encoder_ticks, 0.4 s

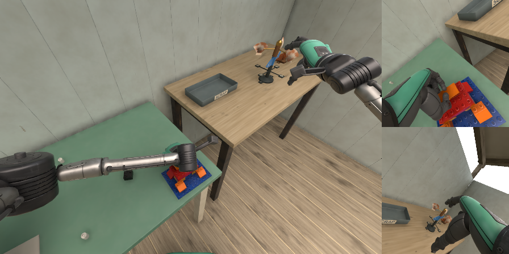R joints 31 54 -18 105 21 -40 38, 639 -329 363, 67 0 -75, 75 0 67, 96, tips 15 -12 123, 24 106 124, 7 106 125, -10 40 66, -22 39 60. L joints 57 25 -90 98 19 -89 114, 456 39 56, 4 -8 -100, -84 -54 1, 0, tips 18 -36 106, 19 -57 107, 6 -44 74, -10 -40 66, -21 -39 59. Torso joints 306. Base. Head 0 43. Camera 111 1 622, 68 0 -73, 0 -100 0
2401,2660,1839,3247,2289,1597,2479,96,15,-12,123,24,106,124,7,106,125,-10,40,66,-22,39,60,2697,2327,1026,3159,2261,1032,3349,0,18,-36,106,19,-57,107,6,-44,74,-10,-40,66,-21,-39,59,306,0,0,2048,2049,2538

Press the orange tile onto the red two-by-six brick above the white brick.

2401,2659,1839,3247,2289,1596,2479,96,15,-12,123,24,106,124,7,106,125,-10,40,65,-21,39,59,2702,2291,1021,3123,2279,989,3319,1,18,-36,107,19,-58,108,6,-44,73,-10,-40,65,-21,-39,60,306,0,0,2048,2048,2536
